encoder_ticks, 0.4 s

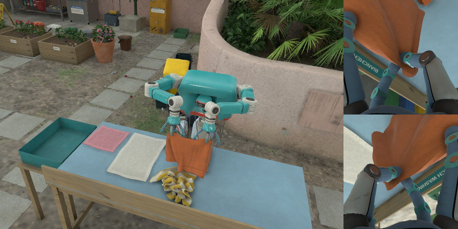R joints 96 41 -69 74 88 -91 56, 615 -140 1098, 21 2 -98, 98 -5 21, 2, tips 0 -8 120, 76 0 122, 0 8 119, -75 0 122. L joints 101 29 -71 61 -92 92 -127, 624 77 1102, 20 0 -98, -98 0 -20, 1, tips 0 7 121, 76 0 121, 0 -8 120, -75 0 122. Torso joints 461. Base. Camera 1910 139 2095, -82 -19 -54, -25 97 5
3144,2512,1268,2891,3052,1016,2687,2,0,-8,120,76,0,122,0,8,119,-75,0,122,3197,2375,1246,2740,1005,3092,604,1,0,7,121,76,0,121,0,-8,120,-75,0,122,461,0,0,2048

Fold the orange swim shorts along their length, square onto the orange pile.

3100,2500,1266,2894,3073,1003,2696,0,0,9,109,76,0,122,0,-15,102,-75,0,122,3155,2369,1240,2757,1026,3100,614,0,0,-12,107,76,0,121,0,16,101,-75,0,122,461,0,0,2048
